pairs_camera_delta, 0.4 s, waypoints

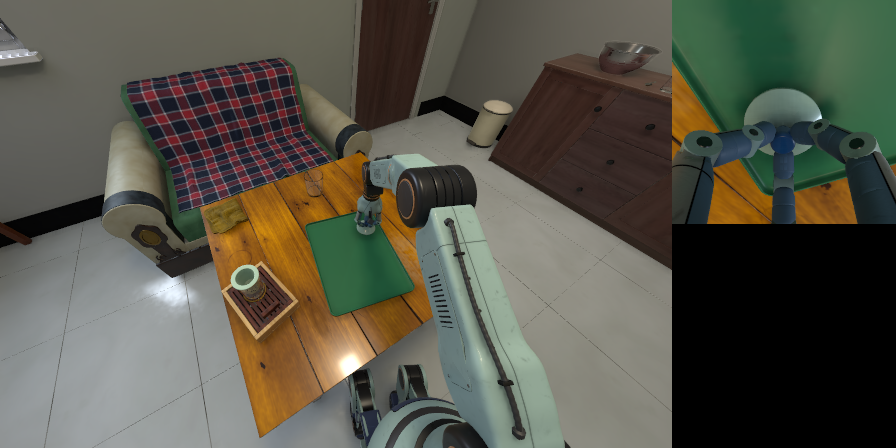R 124 -5 905, 0 63 78, -83 -44 35, 16, tips 0 -16 146, 13 7 146, -14 8 146. Base. Camera 1431, 0 -63 -78

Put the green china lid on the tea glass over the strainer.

position x=-15 y=-45 z=-73 grip=-13 thumb thumb_x=+0 thumb_y=+10 thumb_z=-5 index index_x=-13 index_y=-7 index_z=-7 middle middle_x=+14 middle_y=-8 middle_z=-8 | base forward=+0 left=+0 turn_left=+0.0
